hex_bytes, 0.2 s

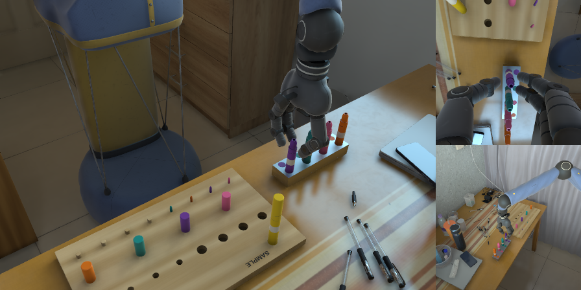R 170 571 697, -4 100 4, -57 -5 82, 30, tips 0 -27 177, 15 26 178, -15 26 178. Base. Camera 686, 0 64 77, 100 0 0

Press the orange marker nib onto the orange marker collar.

80B801795800800800CD18008008008007F17FE800800800800800800
